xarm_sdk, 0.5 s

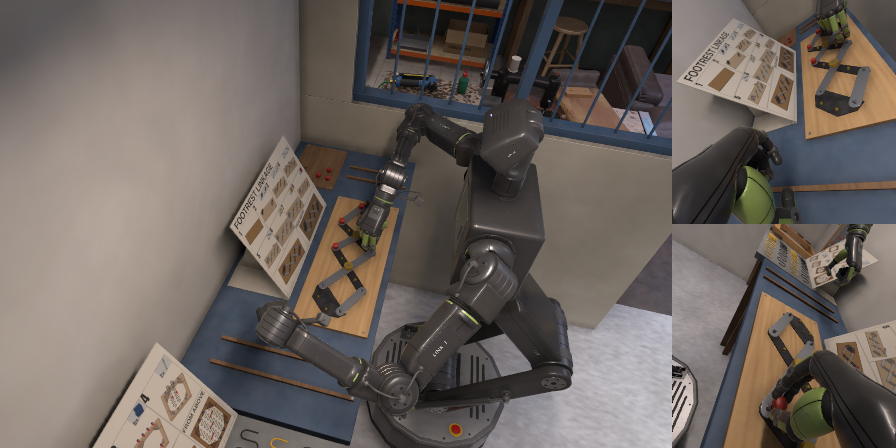R 321 -64 857, 0 0 -100, 38 93 0, 9, tips 14 34 124, 24 56 125, 6 60 125, -10 43 56, -22 42 51. L 490 339 920, 0 0 -100, -38 93 0, 18, tips 17 -24 106, 17 -70 108, 6 -43 74, -10 -40 66, -21 -39 60. Base. Camera 270 936 1950, 12 -69 -71, -98 -21 4
right.set_servo_cartesian([320.8, -64.4, 856.6, 180.0, -0.2, 157.8])
right.set_gripper_position(80)
right.move_thumb(14.4, 33.9, 124.2)
right.move_index(23.7, 56.3, 125.4)
right.move_middle(5.9, 59.7, 125.1)
right.move_ring(-10.1, 43.2, 55.7)
right.move_little(-21.8, 41.8, 50.8)
left.set_servo_cartesian([489.6, 339.3, 920.0, 179.9, -0.3, -157.9])
left.set_gripper_position(156)
left.move_thumb(16.6, -24.1, 106.3)
left.move_index(16.8, -70.5, 107.6)
left.move_middle(6.4, -43.1, 73.9)
left.move_ring(-9.9, -40.0, 65.9)
left.move_little(-21.2, -38.8, 59.8)
base.move(0.0, 0.0, 0.0)

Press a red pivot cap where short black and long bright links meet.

right.set_servo_cartesian([320.3, -65.0, 852.8, 180.0, -0.2, 157.8])
right.set_gripper_position(0)
right.move_thumb(15.4, 46.9, 120.2)
right.move_index(22.2, 49.3, 122.8)
right.move_middle(6.4, 53.8, 122.1)
right.move_ring(-10.3, 43.5, 55.5)
right.move_little(-21.4, 41.8, 50.7)
left.set_servo_cartesian([489.7, 339.5, 919.9, 179.9, -0.2, -157.9])
left.set_gripper_position(157)
left.move_thumb(16.4, -23.3, 106.0)
left.move_index(16.7, -71.0, 107.7)
left.move_middle(6.4, -43.1, 74.0)
left.move_ring(-10.0, -40.4, 65.4)
left.move_little(-20.9, -38.7, 59.8)
base.move(0.2, 0.1, 0.0)
